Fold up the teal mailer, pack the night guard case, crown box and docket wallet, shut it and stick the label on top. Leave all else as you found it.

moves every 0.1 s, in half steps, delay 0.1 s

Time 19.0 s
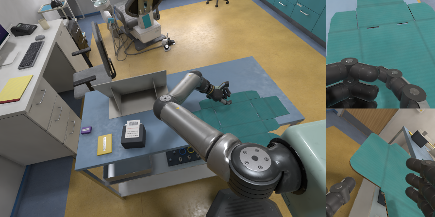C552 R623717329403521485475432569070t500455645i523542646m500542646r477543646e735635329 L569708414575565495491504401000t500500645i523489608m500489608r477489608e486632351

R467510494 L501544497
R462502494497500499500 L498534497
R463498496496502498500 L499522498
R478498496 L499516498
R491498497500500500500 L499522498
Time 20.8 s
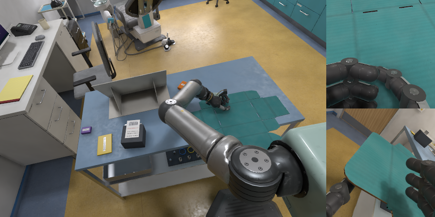C552 R614721327403521485475434571070t500455645i523542646m500542646r477543646e731642335 L569719414576564496490505401000t500499645i523489608m500489608r477489608e490638352

R500498507478504496500
R500498510467506494500
R500496510464508493500
R498492508466510492500
R500488507467508491500
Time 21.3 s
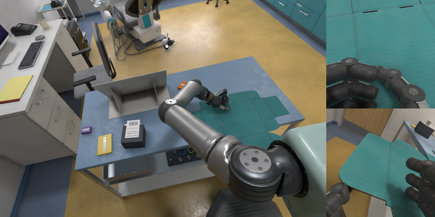C552 R614720329404521485476452585070t500455645i523542646m500542646r477543646e731642335 L569719414576564496490505401000t500499645i523489608m500489608r477489608e490638352

R501486509468508488500 Lt500504502
R501486512467510486500
R502488513465512485500
R501490516466512482500r500499500 Lt500504503
R501490519466512482500
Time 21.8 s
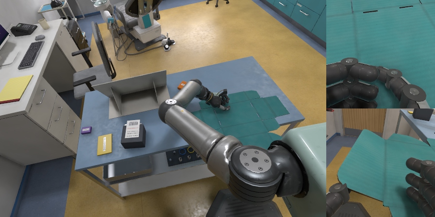C552 R614716331405526485480481596071t500454645i523542646m500542646r477544647e733638332 L569719414576564496490505401000t500500645i523489608m500489608r477489608e490638352

R501490523466514482500
R502492528463514481500t500502500
R501492533466514482500
R498494540472514483500r500504500
R496496544481510486500t500503500r500507501
